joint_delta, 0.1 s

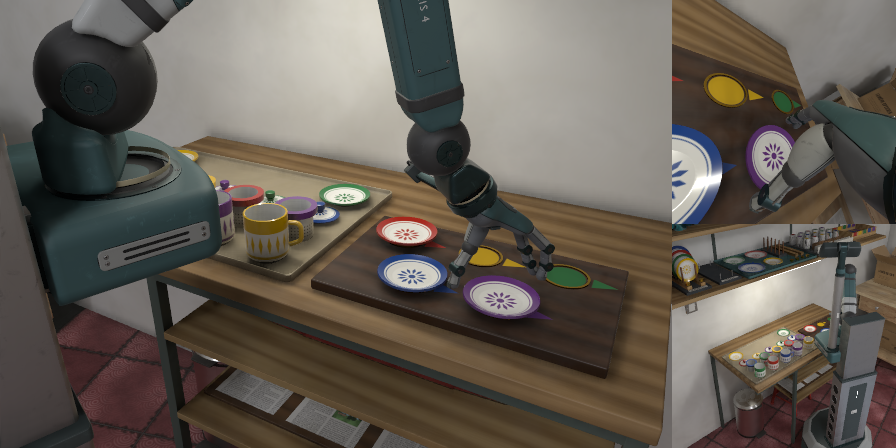R joints 25 40 125 -22 -4, 502 -193 59, -3 -3 -100, 93 -37 -2, 96, tips 15 -20 119, 21 112 122, 4 114 121. Torso joints 734. Base. Camera -105 -607 484, 55 71 -44, 79 -61 0

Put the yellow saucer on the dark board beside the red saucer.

R459468540492501500i500504497m500500500 B500500500
